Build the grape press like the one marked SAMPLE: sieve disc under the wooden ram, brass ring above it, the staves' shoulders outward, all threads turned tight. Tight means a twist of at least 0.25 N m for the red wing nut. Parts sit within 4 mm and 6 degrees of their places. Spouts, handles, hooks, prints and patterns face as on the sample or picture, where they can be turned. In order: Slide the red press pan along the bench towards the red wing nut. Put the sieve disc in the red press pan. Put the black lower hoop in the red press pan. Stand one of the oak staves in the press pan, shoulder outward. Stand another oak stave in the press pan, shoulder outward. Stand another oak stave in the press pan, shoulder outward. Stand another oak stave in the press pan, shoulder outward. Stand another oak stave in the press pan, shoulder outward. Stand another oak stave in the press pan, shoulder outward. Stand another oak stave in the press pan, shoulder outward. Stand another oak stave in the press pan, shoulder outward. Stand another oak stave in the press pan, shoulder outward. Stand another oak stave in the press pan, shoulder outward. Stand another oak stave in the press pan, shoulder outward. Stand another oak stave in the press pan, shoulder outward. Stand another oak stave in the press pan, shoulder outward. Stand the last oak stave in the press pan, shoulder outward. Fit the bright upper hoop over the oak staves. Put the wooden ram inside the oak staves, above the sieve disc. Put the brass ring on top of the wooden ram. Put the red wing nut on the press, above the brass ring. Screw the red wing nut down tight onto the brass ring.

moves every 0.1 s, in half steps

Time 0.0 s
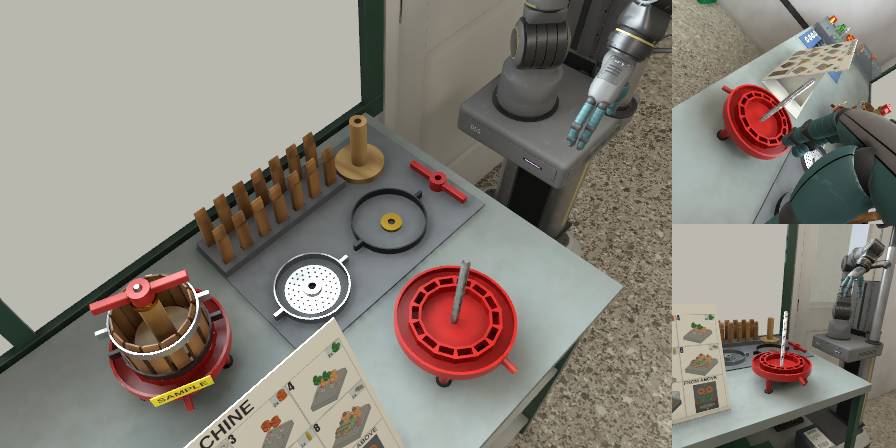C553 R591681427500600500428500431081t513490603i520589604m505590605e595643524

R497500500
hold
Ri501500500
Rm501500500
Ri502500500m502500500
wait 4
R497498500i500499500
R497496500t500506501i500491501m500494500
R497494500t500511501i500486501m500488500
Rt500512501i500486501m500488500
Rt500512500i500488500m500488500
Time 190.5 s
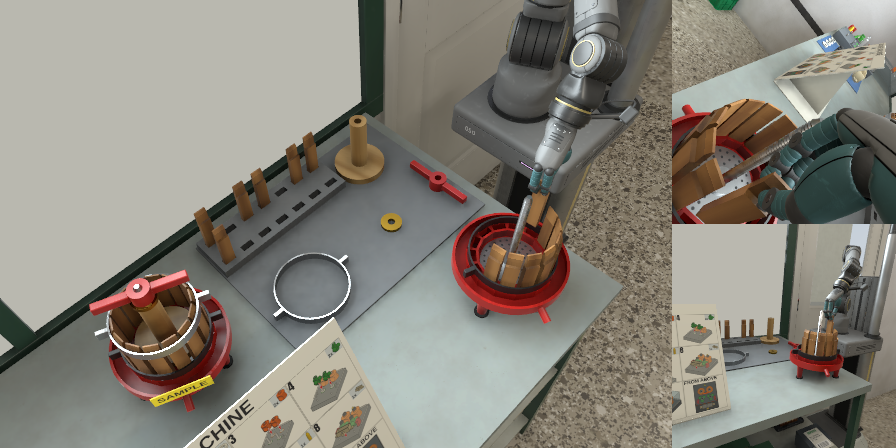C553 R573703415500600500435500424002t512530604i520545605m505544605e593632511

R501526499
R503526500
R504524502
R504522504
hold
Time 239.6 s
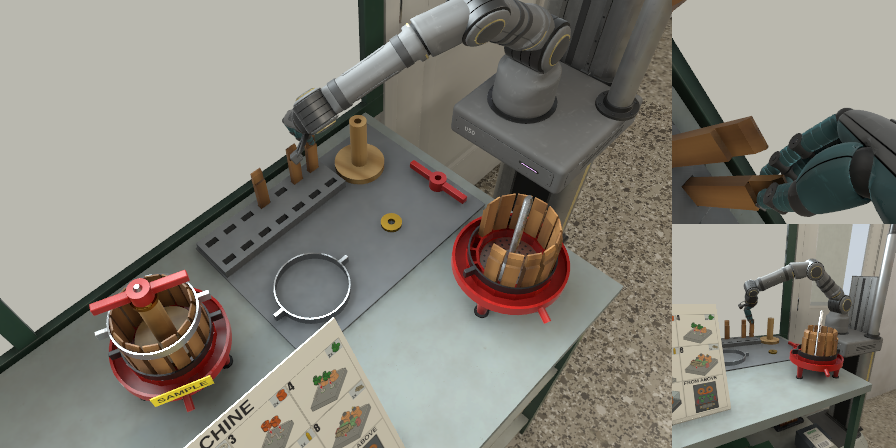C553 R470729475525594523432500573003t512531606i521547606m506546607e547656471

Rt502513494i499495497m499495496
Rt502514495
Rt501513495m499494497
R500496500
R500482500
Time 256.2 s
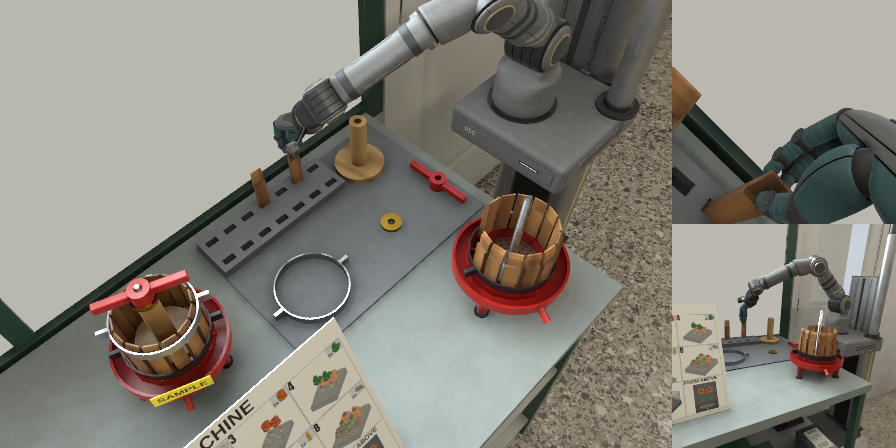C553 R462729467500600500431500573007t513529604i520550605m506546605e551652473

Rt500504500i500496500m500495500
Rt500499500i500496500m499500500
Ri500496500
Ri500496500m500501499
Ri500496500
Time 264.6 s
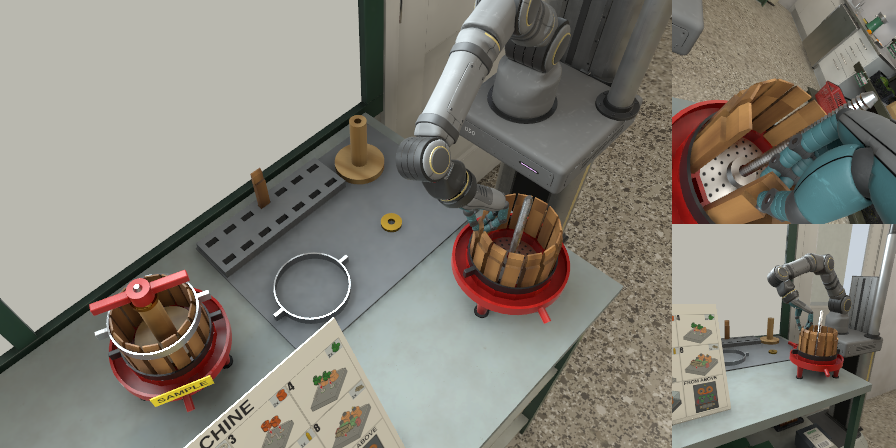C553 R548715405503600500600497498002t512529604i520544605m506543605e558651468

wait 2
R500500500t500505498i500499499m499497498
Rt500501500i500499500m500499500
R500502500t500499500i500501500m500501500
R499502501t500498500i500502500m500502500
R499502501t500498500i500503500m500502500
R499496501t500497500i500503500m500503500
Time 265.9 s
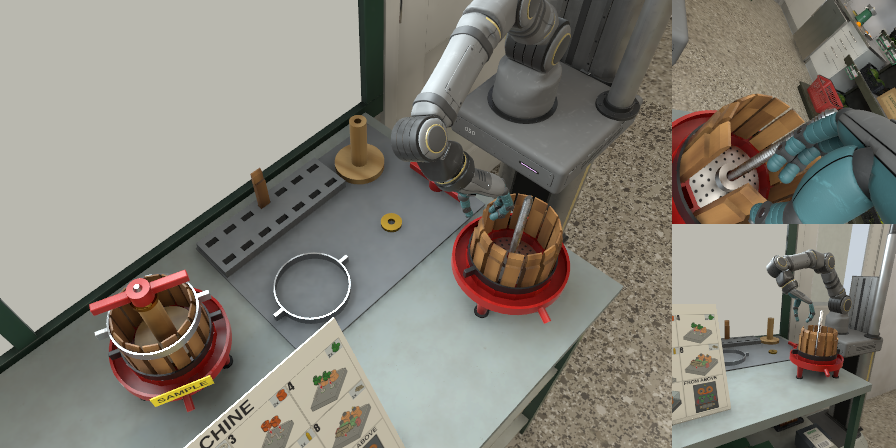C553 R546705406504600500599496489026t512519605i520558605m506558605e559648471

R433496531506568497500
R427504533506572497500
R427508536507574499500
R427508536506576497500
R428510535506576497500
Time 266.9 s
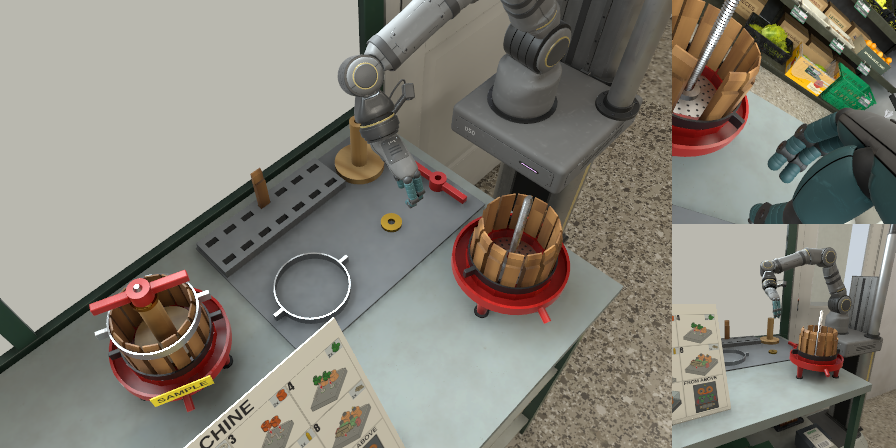C553 R515708420511599501535497406027t512519605i520559605m505559605e560640485

R428508535503574494500
R428510535502574496500
R428508535500576494500
R428508535499576493500
R427508536499574493500
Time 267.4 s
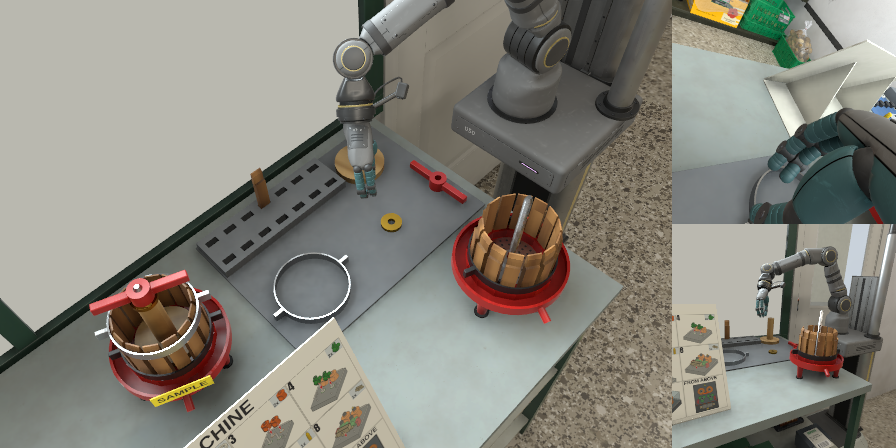C553 R500710427515599495479498402027t512519605i520559605m505559605e561639489

R428508535497574494500
R428508535499574496500
R430508536499576496500
R430510536496574496500
R430510536496576496500
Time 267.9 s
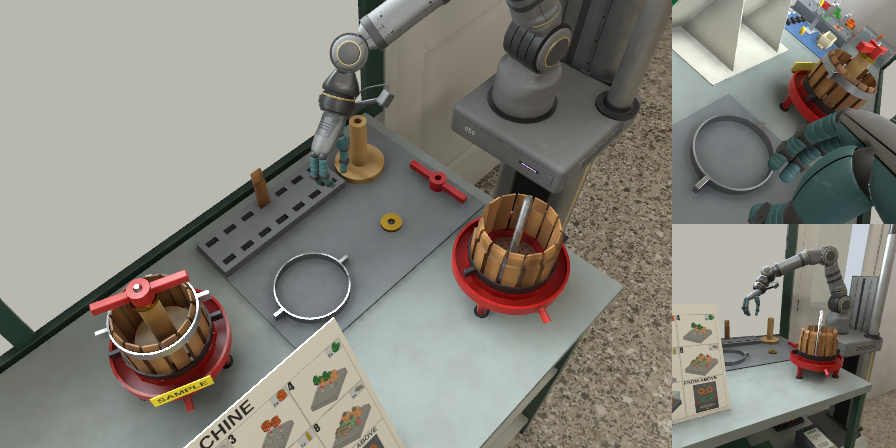C553 R484711434514598485430499429027t512519605i520559605m505559605e562638489

R430510536494574497500
R431508535494574497500
R430508533494574497500e498514458
R430508533493576498500
R431510532494576500500
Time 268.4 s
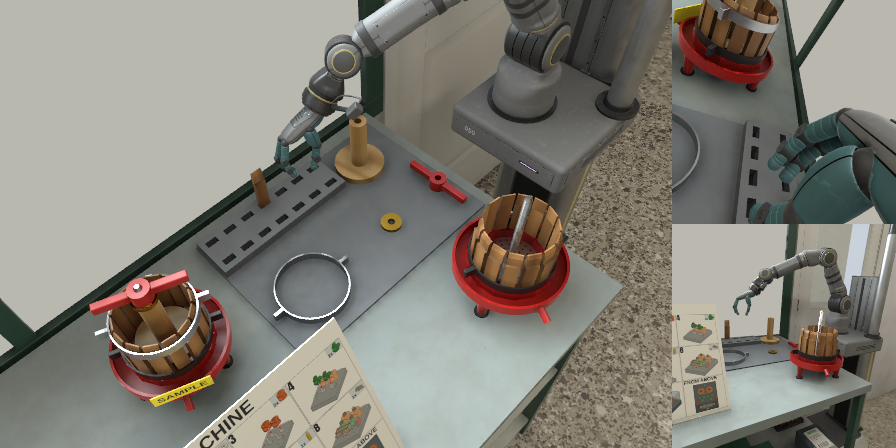C553 R469714442506597475403500477027t512519605i520559605m505559605e561641483

R431510535494576500500
R430510536494576500500
R428512535493576501500
R428516535494576503500
R437524529494576503500
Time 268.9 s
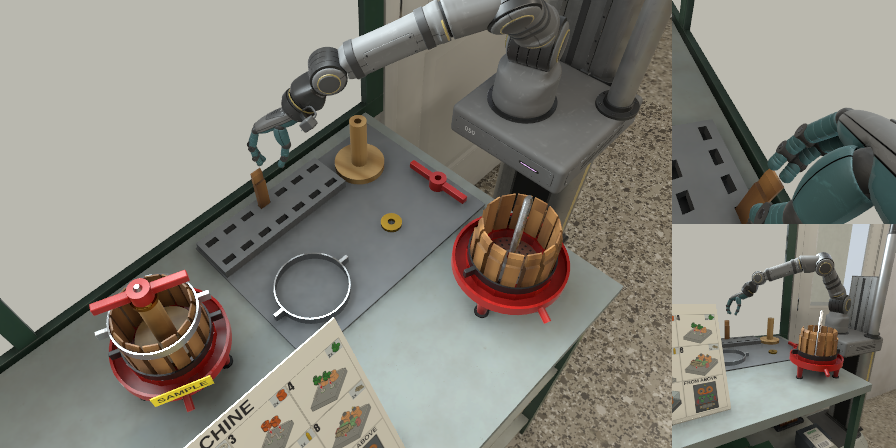C553 R453716449490595472405500532027t512519605i520559605m505559605e558651467

R450530523496574504500
R468532513496568504500
R483530508496556504500
R493520504497536503500
hold
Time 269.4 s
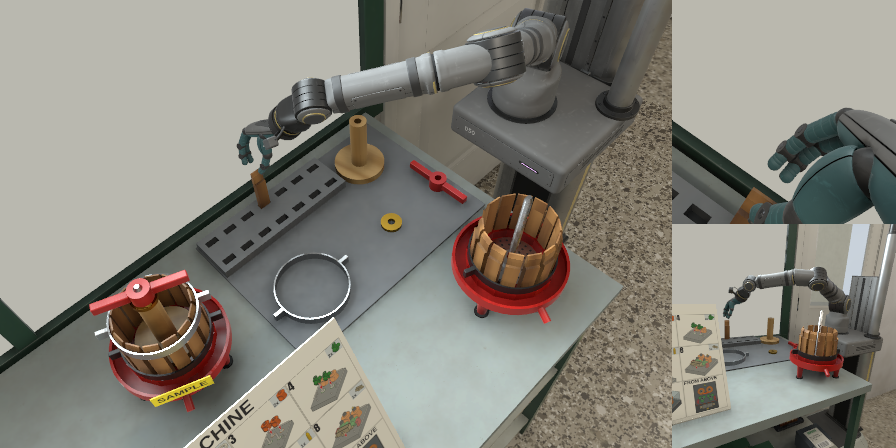C553 R445722452476594476430500571027t512519605i520559605m505559605e554668456

hold
hold
hold
hold
R501514501t500506500i500496500m500496500
R501528501
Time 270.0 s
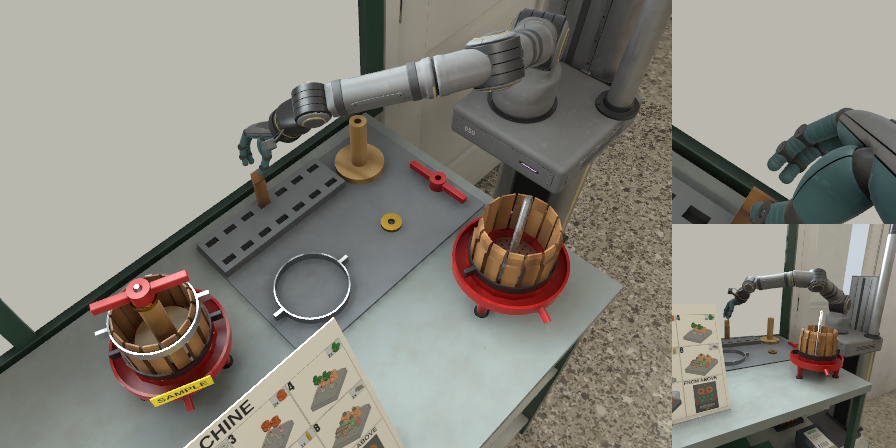C553 R445723452475594477431500573023t512522605i520557605m505557605e554669455

R500540500t500506500i500496500m500496500
R500538500t500505500i500496500m500496500
R500526500t500505500i500496500m500496500
Rt500505500i500496500m500496500
R500504500t500505500i500496500m500496500
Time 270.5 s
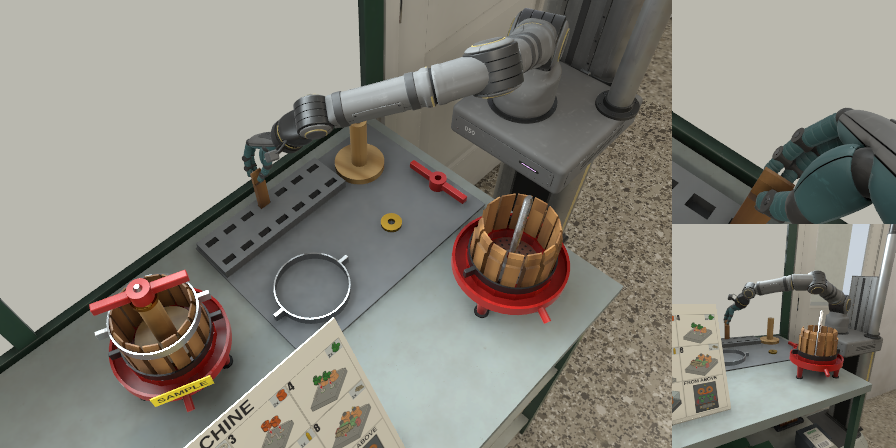C553 R446729452475594477431500573009t513529605i520551605m505551605e554671454

Rt500505500i500496500m500495500
Rt500505500i500495500m500495500
Rt500505500i500495500m500495500
Rt500503499i500499500m500499500
Rt501508497i499499499m500498498
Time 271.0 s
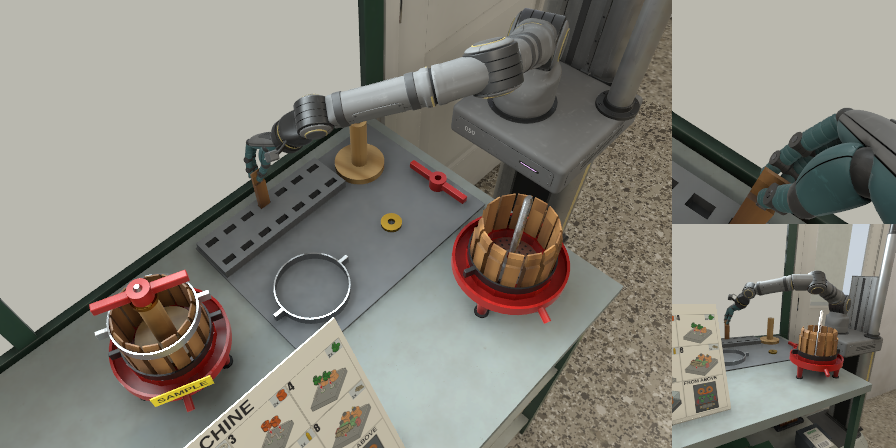C553 R446729452475594477431500573003t513532605i521548606m506547606e554671454

Rt501512495i499497498m499496497
Rt501512495i499495498m499495497
Rt501511496i499494498m499494498
R500488503
R500468503
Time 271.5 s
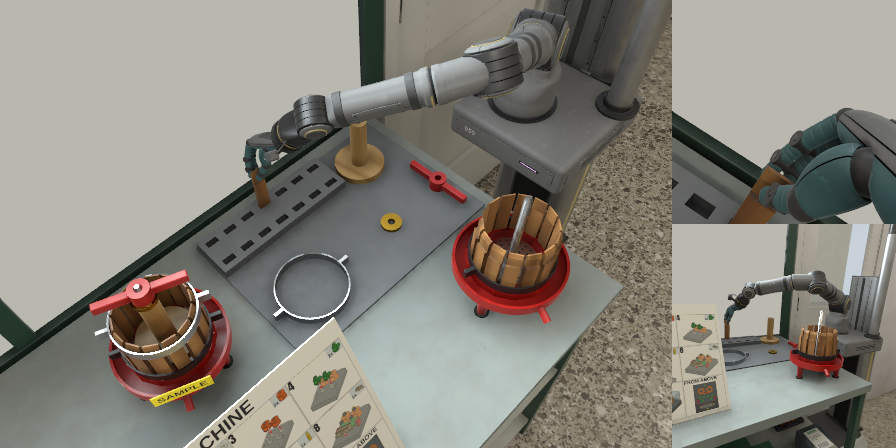C553 R446729452475594477431500573002t513533604i520548605m505547605e554671454

R500440503
R501416499
R513414493500490500500
R534432487500470500500
R556460480500448500500
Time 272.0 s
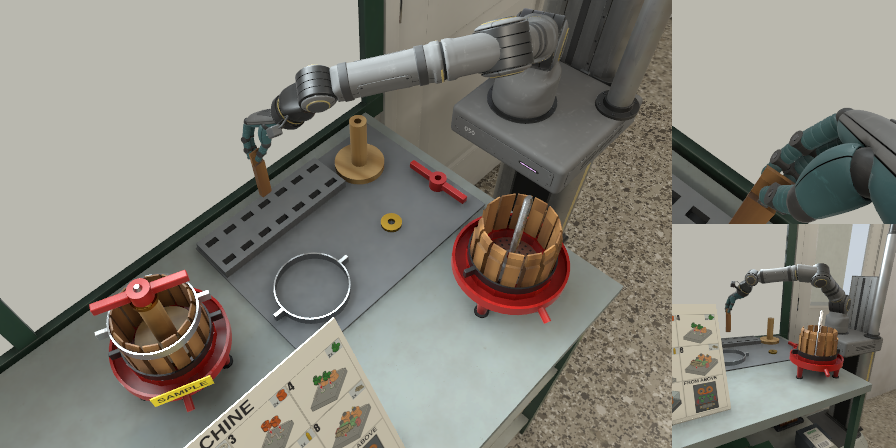C553 R449714451478594475425500566002t513533604i520548605m505547605e557663457

R573484475500432500500
R580496471499426499500
R583502468499424499500
R582500467499424499500
R582498467500424500500
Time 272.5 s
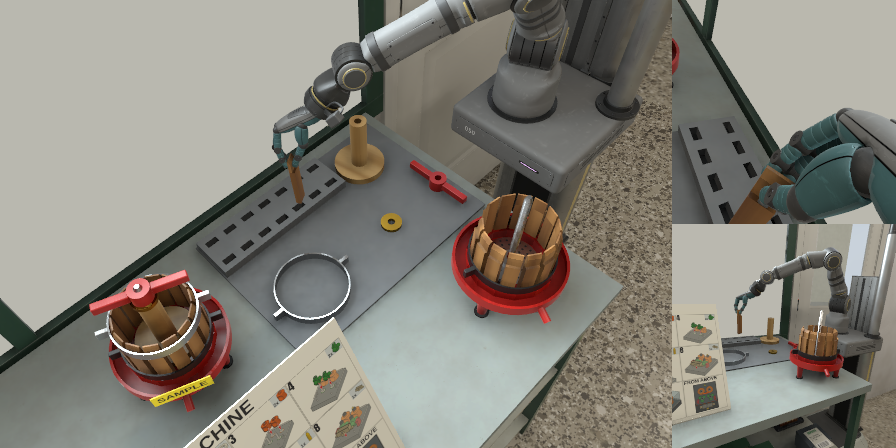C553 R467713444494594466401500517002t513533604i520548605m505547605e566643473

R579496467501424499500e509456591
R579494467501424499500e508470575
R576492467500424500500
R576488467499424499500
R576484467499424499500
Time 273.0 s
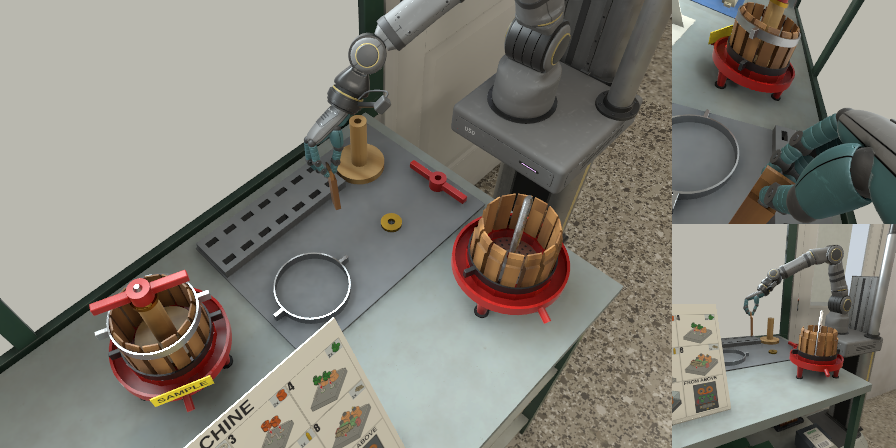C553 R485711437512594469408500462002t513533604i520548605m505547605e568636489

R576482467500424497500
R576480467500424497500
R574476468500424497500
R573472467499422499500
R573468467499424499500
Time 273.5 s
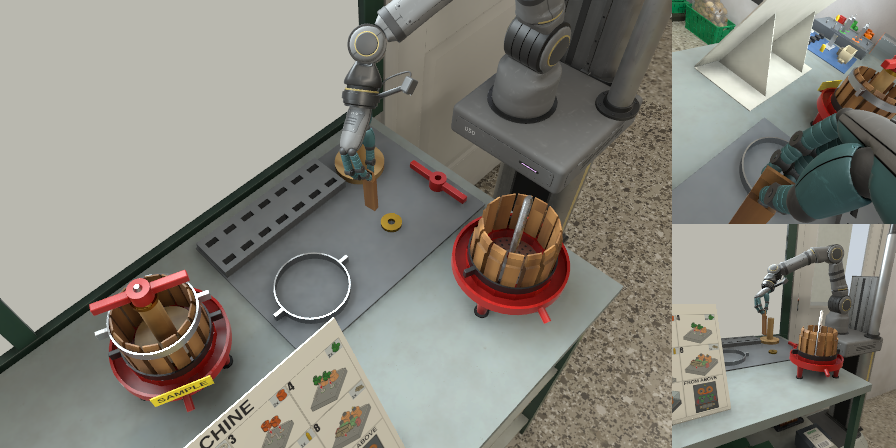C553 R502706430527594481443500418002t513533604i520548605m505547605e569635492

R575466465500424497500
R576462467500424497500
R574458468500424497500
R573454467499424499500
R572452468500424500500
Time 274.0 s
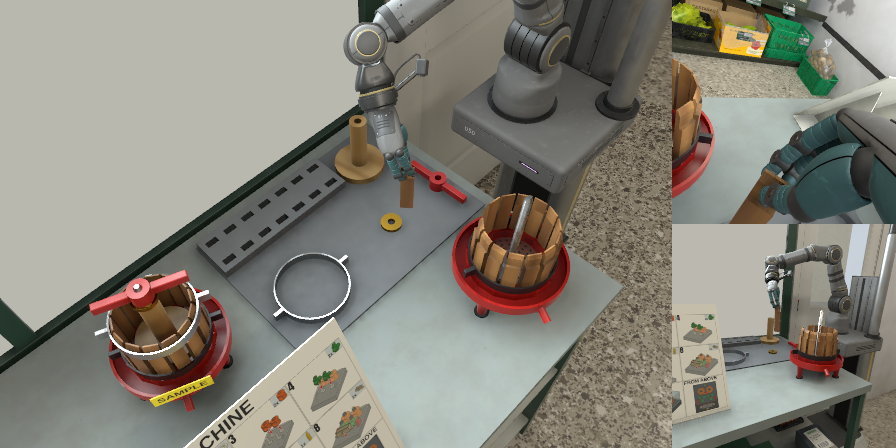C553 R519698424534594499496500400000t513537603i520546605m505545605e567636489

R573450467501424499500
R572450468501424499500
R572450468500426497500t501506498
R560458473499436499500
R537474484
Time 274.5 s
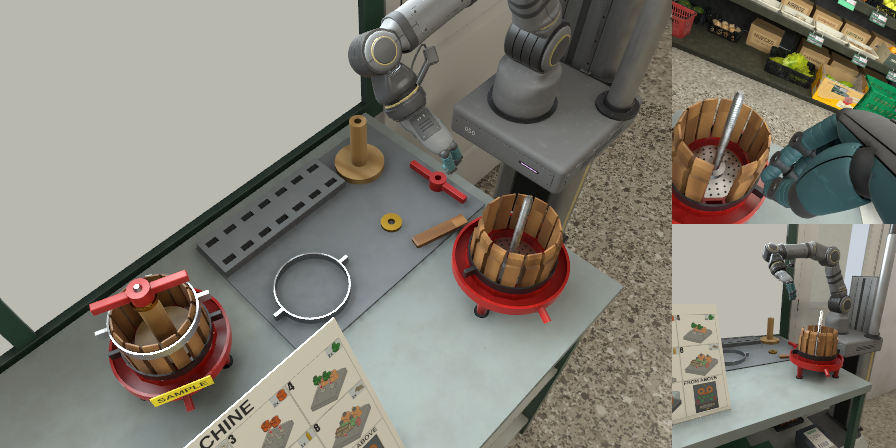C553 R533687418530594516548500412000t513539603i520545604m505544604e564639483

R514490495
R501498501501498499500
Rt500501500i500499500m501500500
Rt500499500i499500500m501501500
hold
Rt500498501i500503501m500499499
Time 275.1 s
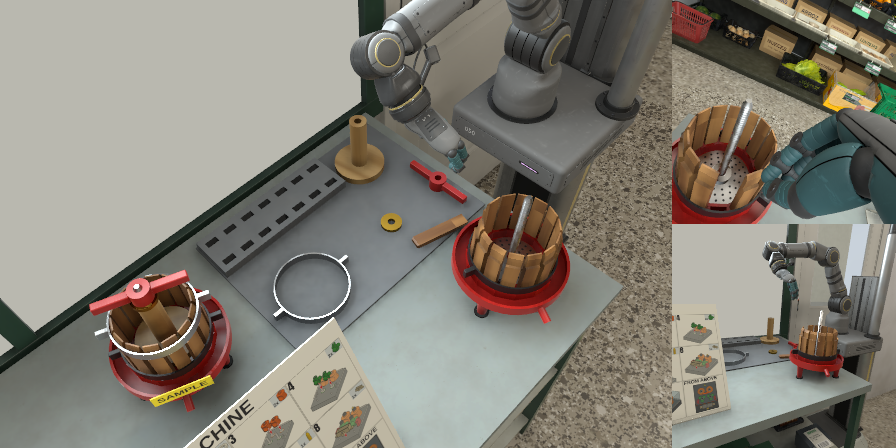C553 R534687418530594518551501414000t513538603i519546605m505545604e563640482

Rt499487503i501514503m499493491
Rt500477504i499527503m499489478
Rt500464501i496533500m499490468
Rt501470499i496527497m501497471
Rt500473496i496517496m501503480
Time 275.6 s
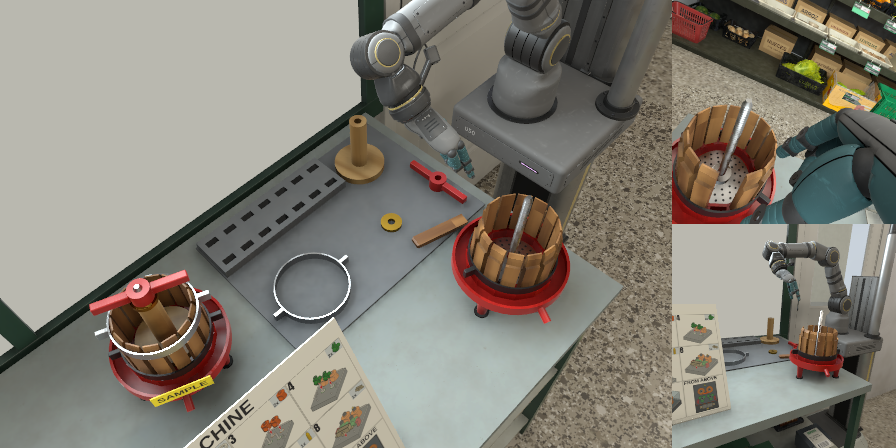C553 R534687418530594518551500414039t513505607i517581607m504533572e563640482

Ri496508497
hold
Rt500501500i498500500
R494518505499500501500t500509501i499494501
R488544511497500506500t500515501i500488501
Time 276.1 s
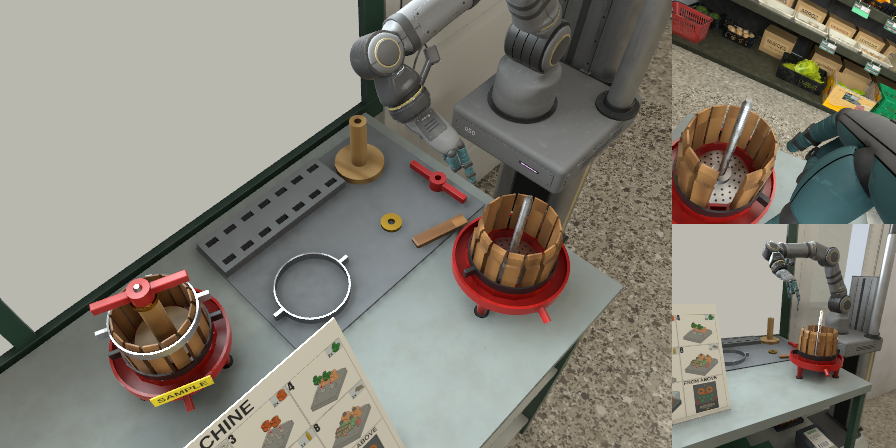C553 R534687418529594518551500414055t513494604i513587605m505537562e563640482

R477582519494502508500t500513500i500486501
R470612526493502513500t500510500i500488500
R464636532493502513500t500510500i500488500
R461646534494502514500t500505500i500496500
R461648537494502514500t499500500
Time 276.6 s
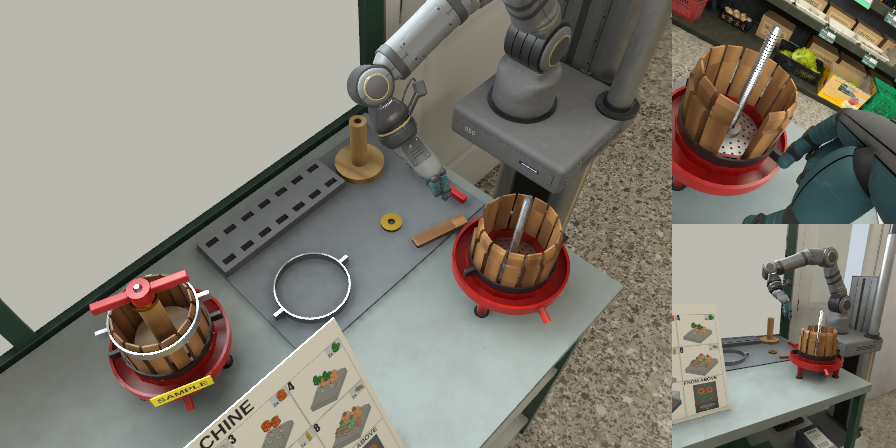C553 R528711423522597513550500413028t513511605i513567605m505537562e561641482

R462646541494502514500t500503500i500497500
R483630555491504517500t500502500i500495500
R508608570488504522500t500499500i500499500
R556572560487504524500t500501500i500499500
R601542534488504522500t500505499i500495499m500500499
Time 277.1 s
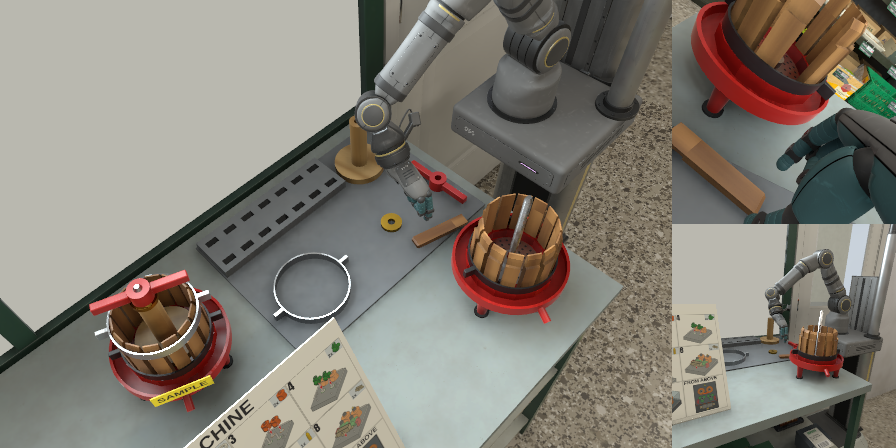C553 R526738434510599505547500412027t513512605i513566605m505537562e558642485

R610536506491502517500t500502500i500499500m500499500
R585546497494502514500t500501500
R545546498m500500501
R517530500
R503510500
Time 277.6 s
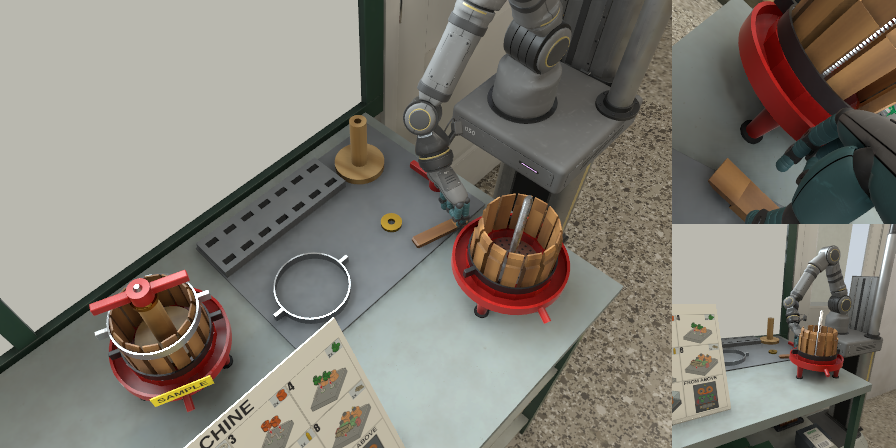C553 R542746435500600500546500411024t513514605i513564605m505536563e564638487

R500502500500500500500
hold
hold
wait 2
R497512500
R497526500
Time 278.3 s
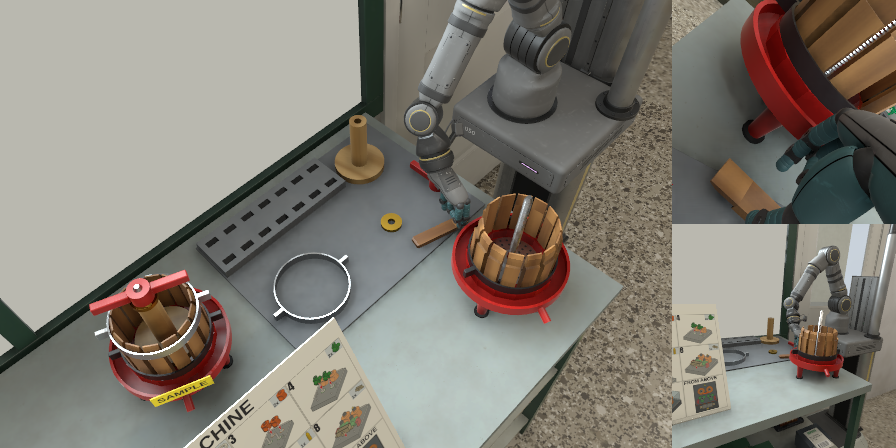C553 R542747435500600500546500411024t513514605i513564605m505537563e564638487

R497540500
R499540499
R500528500
hold
R499502501
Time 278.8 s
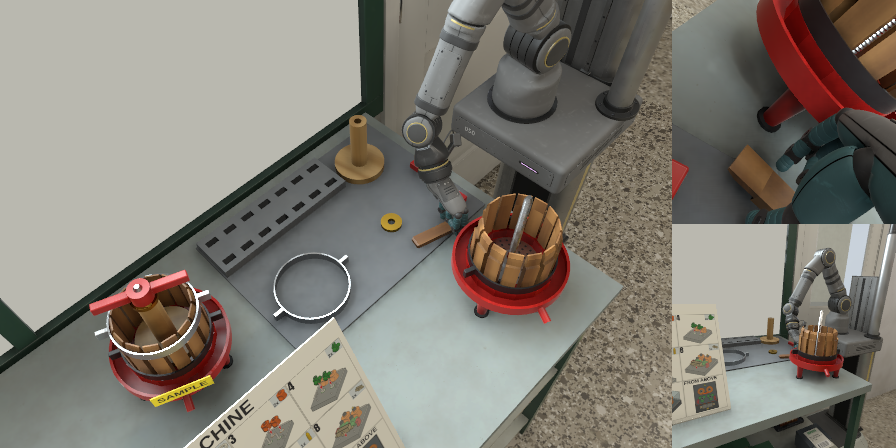C553 R542754435500600500546500411024t513514605i513564605m505537563e559641484

hold
hold
Rt500505500i500495500
hold
Rt500505500i500495500
Rt500505500i500495500
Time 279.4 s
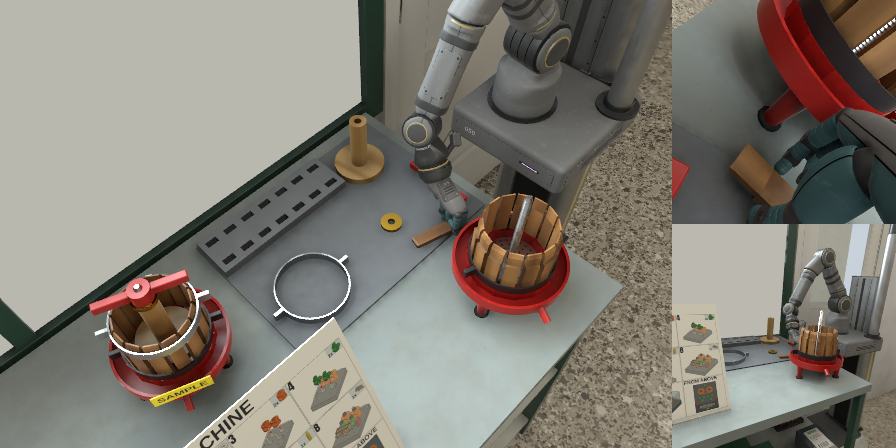C553 R542754435500600500546500411017t513518605i513560605m505537563e559641484

Rt500504500i500495500
Rt500505500i500494500
Rt500505500i500494500
Rt500502499i500497499m500500499
Rm500500498
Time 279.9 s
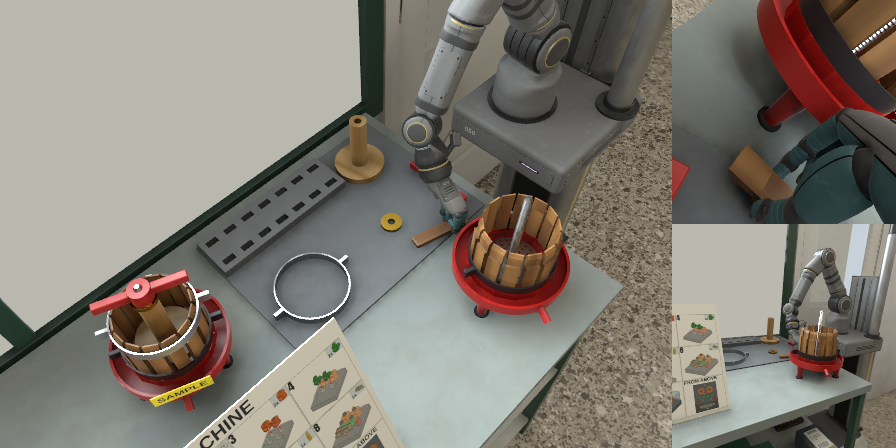C553 R542754435500600500546500411012t513522605i513555606m505537562e559641484

hold
Rm500500498
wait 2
R500480500
R500462500
R500446500
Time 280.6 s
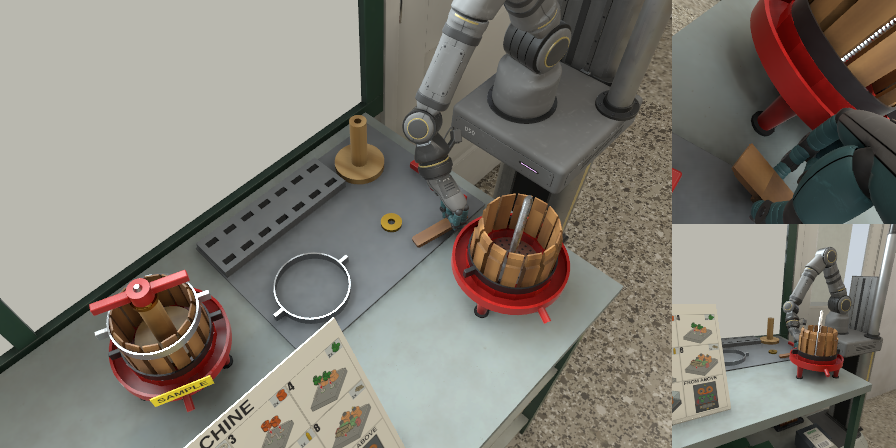C553 R542750435500600500546500411012t513521604i513555605m505537560e561640485

R500444500
R500444500
R500444500500500500500
R499444501
R499444501
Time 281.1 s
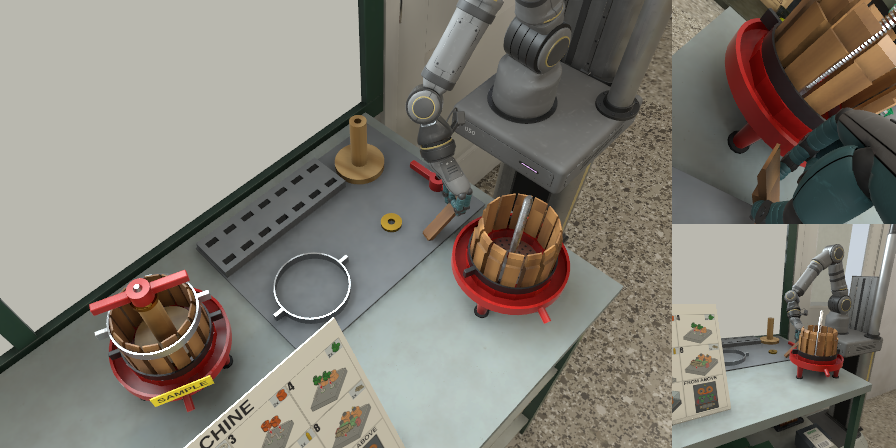C553 R542738435500600500546500411012t513521604i513555605m505537560e569635491

R497444500
R497444500
R499446499
R500448500
R500464500
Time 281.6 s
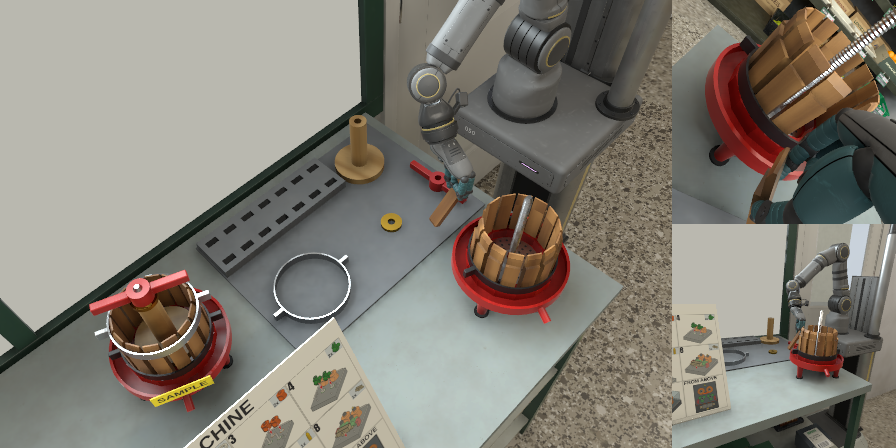C553 R542726435500600500546500411012t513521604i513555605m505537560e575633496

hold
hold
hold
hold
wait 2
R499500499
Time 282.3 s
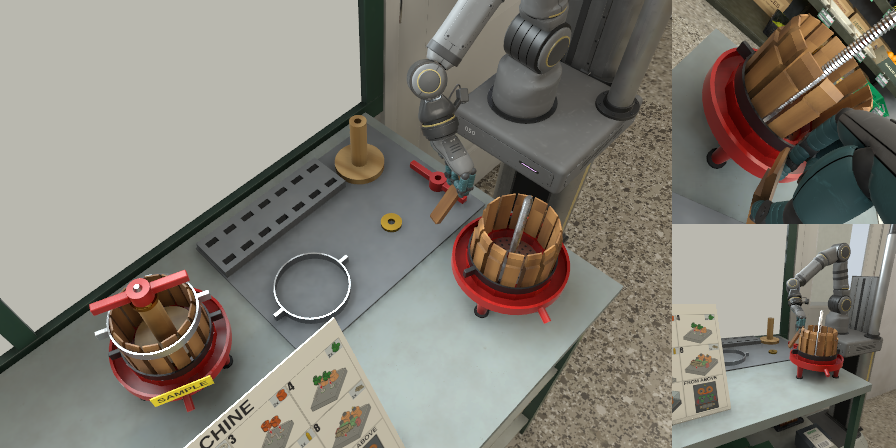C553 R542725435500600500546500411012t513521604i513555605m505537560e576633496

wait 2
Rt500506499i500495499m500500499
Rt501509498i501493498m500500497
Ri501492498
Rm500500497
Rm500500497
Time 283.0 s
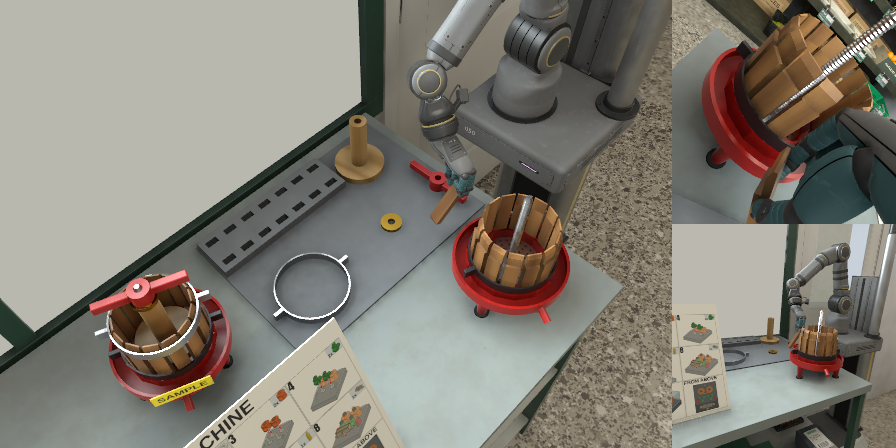C553 R542725435500600500546500411011t513522604i513555605m505537557e576633496

hold
Rm500500498
R494500500500502500500
R472500499500514500500m500501498
R443498498500530500500
R411496496500548500500
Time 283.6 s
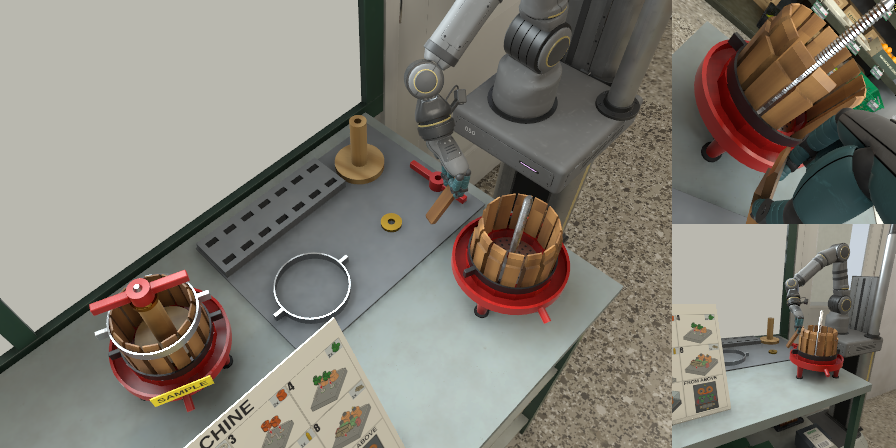C553 R538725434500600500540500408011t513522604i513555605m505538553e575633496

R390494497499558499500
R376494496497566500500
R373494496497568500500
R373494496499570501500
R373494496499568501500
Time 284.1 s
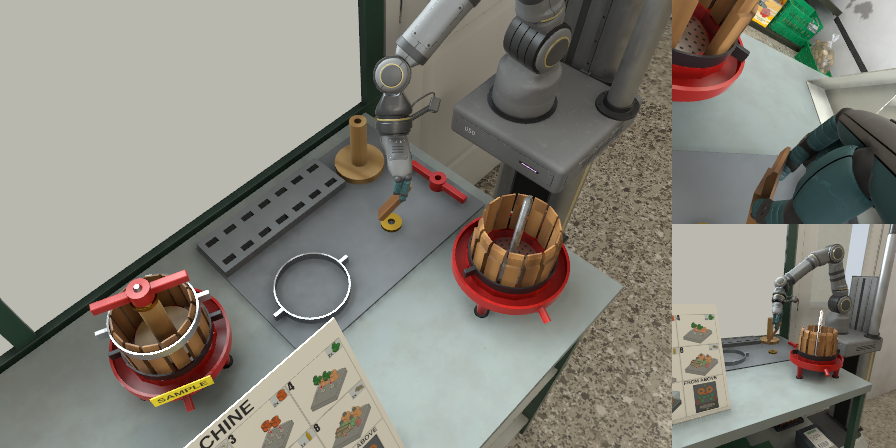C553 R513724433501600499494499400011t513522604i513555605m505538553e568635493

R371494495499568501500
R371496495499568501500
R371502498499570501500e466526458
R378510502498568504500
R405520507498560504500
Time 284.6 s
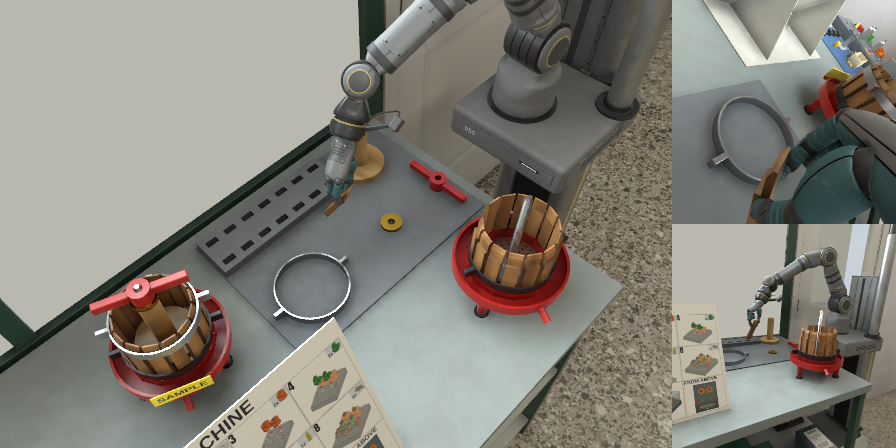C553 R486724432500600498446499416011t513522604i513555605m505538553e560640485

R436528511500550503500
R466538513499532501500
R481544512
R485538517
R480522522
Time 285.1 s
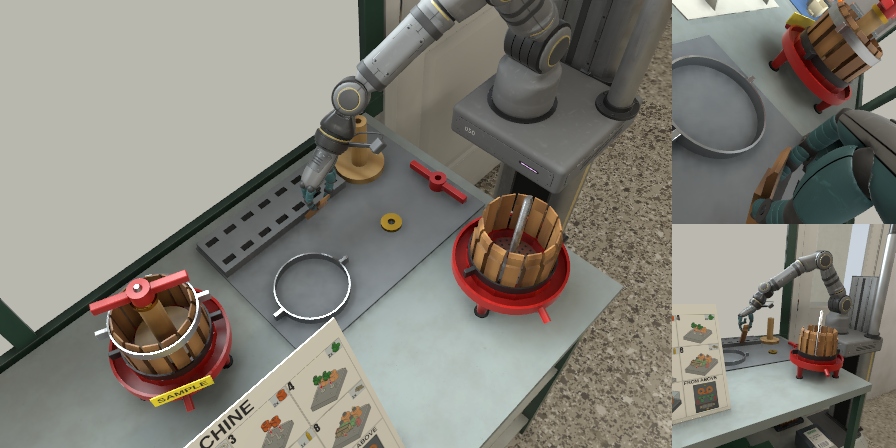C553 R476732435499600498428497431011t513522604i513555605m505538553e555644481

R475504526501500501500
R471494530t499508498
R472490532
R472490532
R480492522
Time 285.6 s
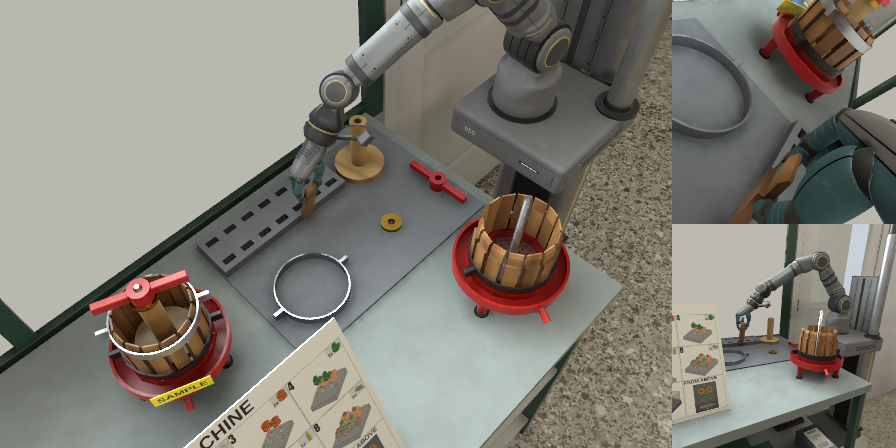C553 R471732441498600498428497431011t512523604i513555605m505538553e552645483

hold
hold
hold
R500480500t501507499
R499464501499500499500
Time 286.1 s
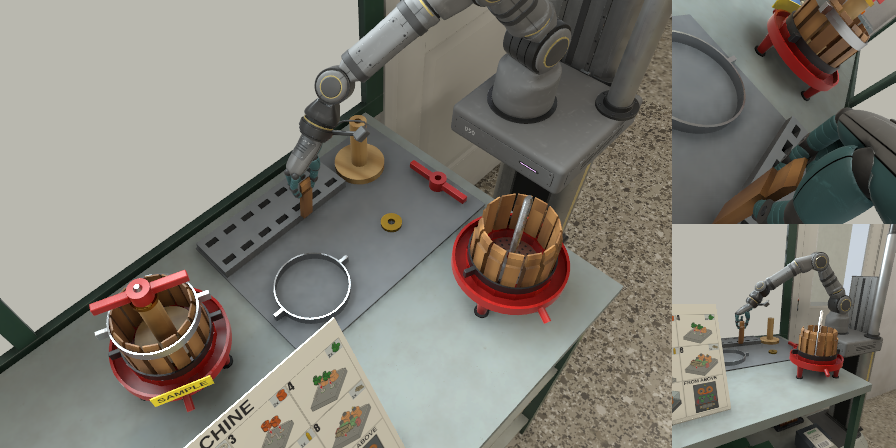C553 R469730442498600498428497431011t512522604i513555605m505538553e552646483

R488462514495502494500
R477478528489504491500
R465496539486506488500
R463504540485506490500
R474504528489504491500
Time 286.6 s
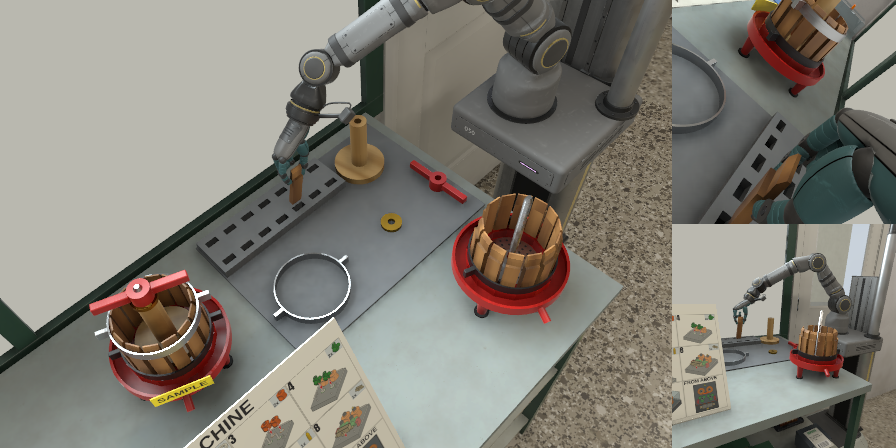C553 R464727448505599490426497433011t512522604i513554605m505538553e549647486

hold
hold
hold
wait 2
R500500500499500499500
R499500501496500496500
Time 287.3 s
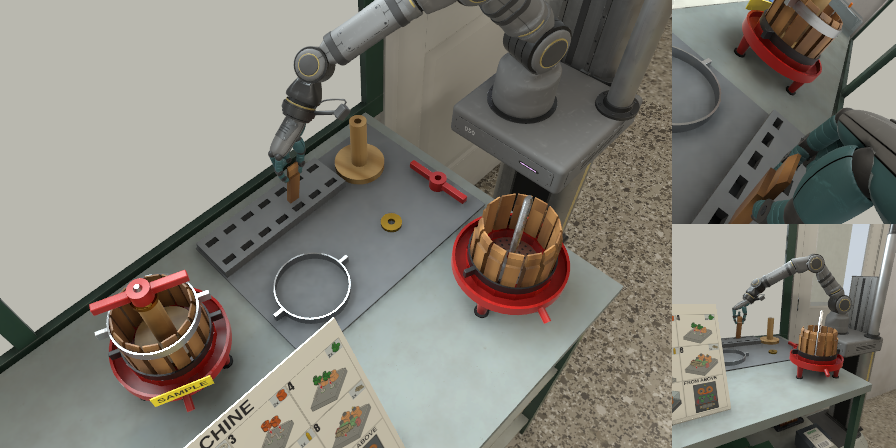C553 R463727449506599489425497434011t512522604i513554605m505538553e547648487

R499502501495500494500
R499504501493500493500
R499504501493498493500
R499504501493498490500t502508498
R497502503493498490500
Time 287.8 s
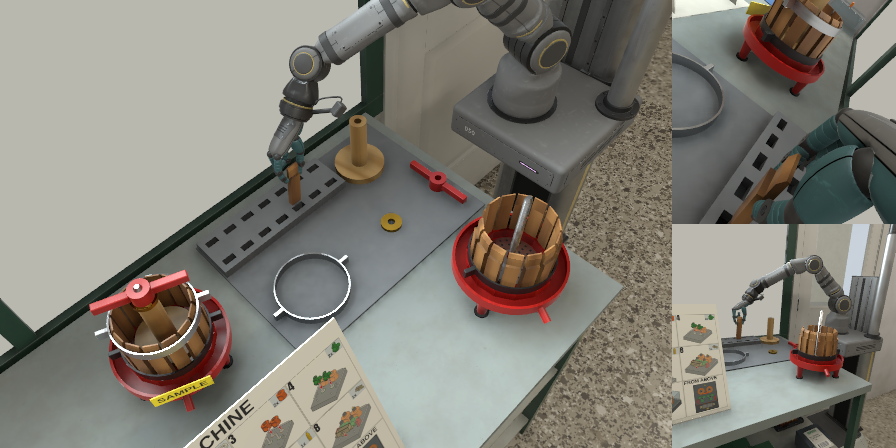C553 R463727449511598484426498433011t512522604i513554605m505538553e545649488

R499504501493500490500
R499502501493500493500
R499504501493500493500
R499504501495500494500
R499508501496500496500
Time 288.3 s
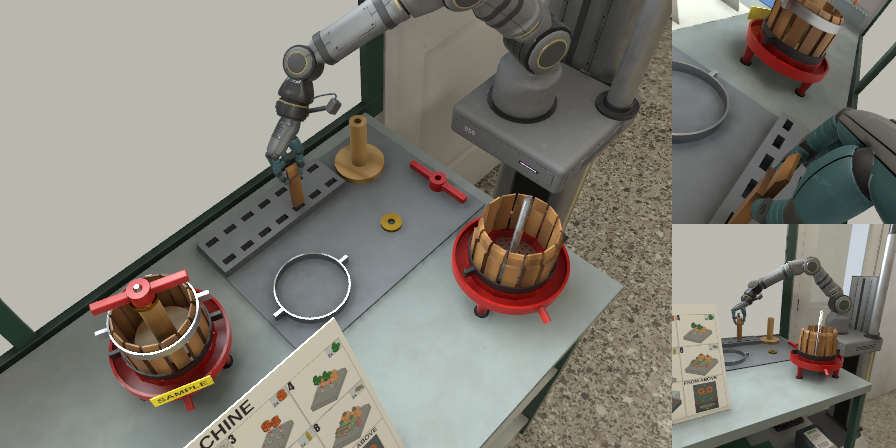C553 R463728449518596479426499433011t513522604i513555605m505538553e543651489

R499512501
R500512500
R500512500
R500512500
R500514500
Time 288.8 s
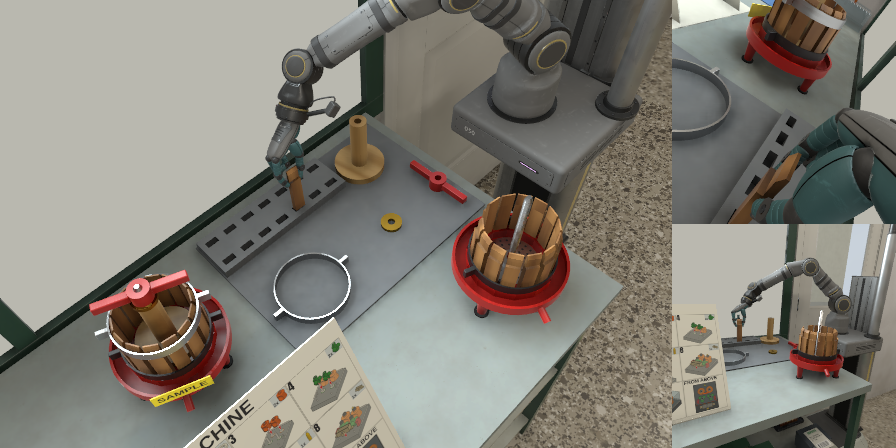C553 R463731449519596479426499433011t513522604i513555605m505538553e541652489

R500512500
R500512500
R500512500
R500512500
hold
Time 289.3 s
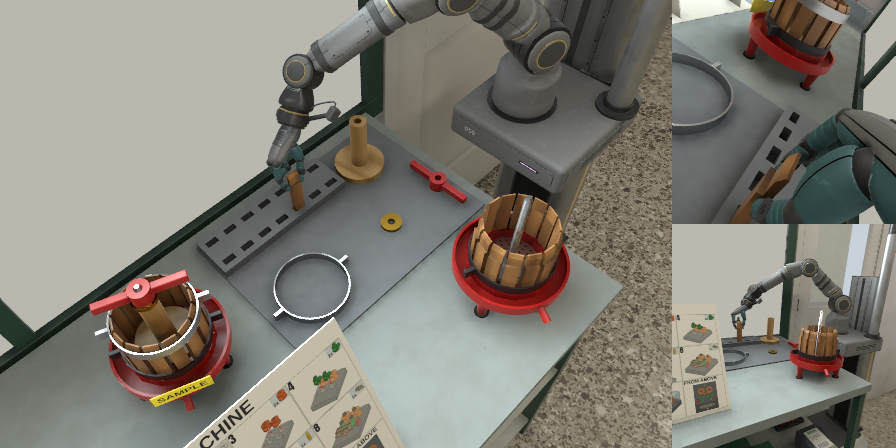C553 R463734449519596479426499433011t513522604i513555605m505538553e540653489

hold
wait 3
Rt500504499i501496499
Rt499500500i500499500
Rt500499500i500501500
Rt500499500i500502500
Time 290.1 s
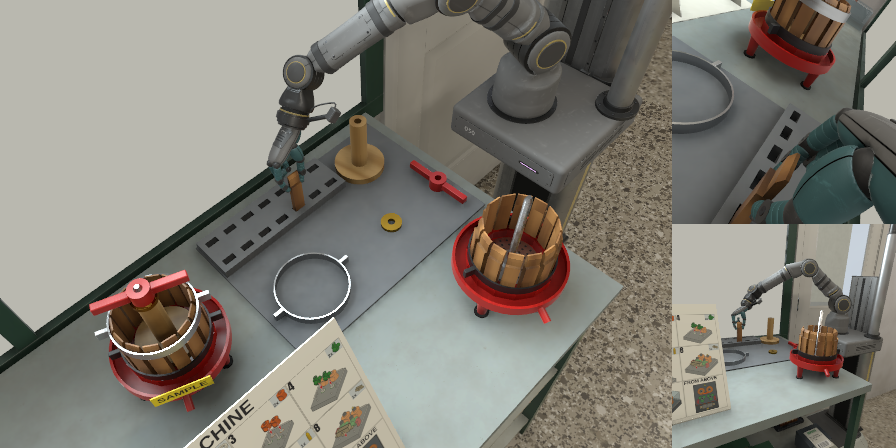C553 R463734449518596479426499433013t513521604i513556605m505538553e540653489

Rt501498500i500502500
Rt501497500i500503500
Rt500492500i500508500m500499503
Ri500508500m500500505
Rm500500505
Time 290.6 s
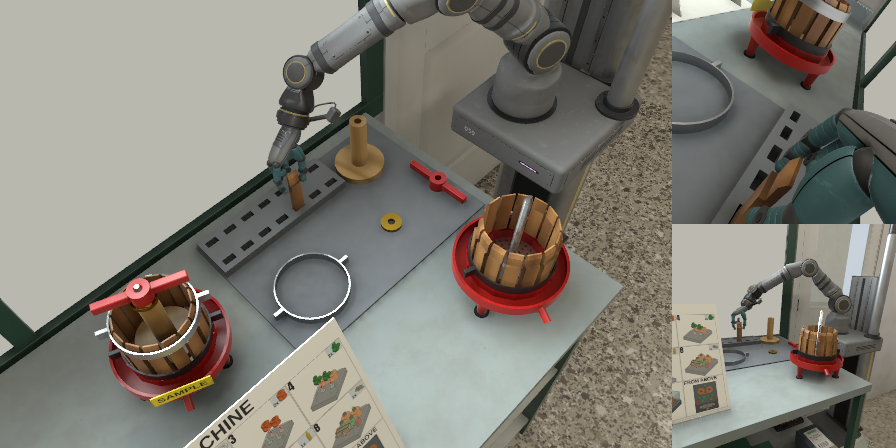C553 R463734449518596479426499433023t513515605i513563605m505537556e540653489

Rt500498500m500500505
Rm500499504
Rm500499504
R500486500
R500460500
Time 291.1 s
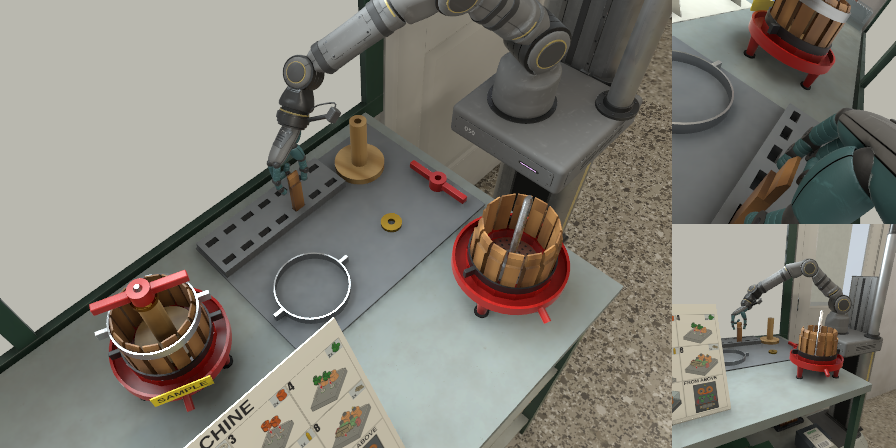C553 R463734449519596479426499433026t513513604i513566605m505536562e540653489

R500436500
R500422500
R500434500
R500460500
R500484500
